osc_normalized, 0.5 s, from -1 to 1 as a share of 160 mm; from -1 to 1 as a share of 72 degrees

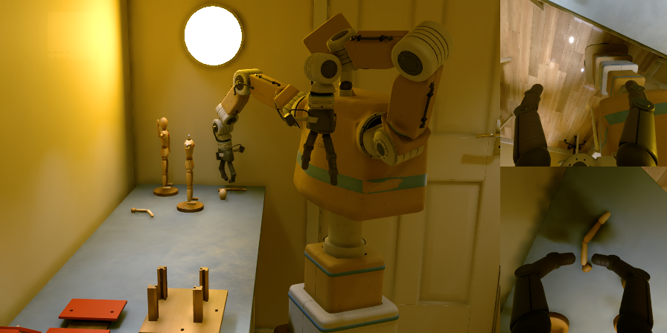R 132 -743 39, -10 -1 -99, -14 99 0, 22, tips 0 -20 130, 0 19 131. L 229 264 336, 0 0 -100, 0 -100 0, 126, tips 0 75 146, 0 -74 147. Base. Camera 803 1408 660, -32 -91 -24, -94 33 1

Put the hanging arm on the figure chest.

[-0.001, 0.000, -0.046, 0.002, 0.002, 0.000, 0.65, 0.000, 0.000, 0.000, 0.000, 0.000, 0.000, 0.000, 0.000, 0.000, 0.000, 0.000, 0.000, -1.00, 0.000, 0.000, 0.000, 0.000, 0.000, 0.000, 0.000, 0.000, 0.000]
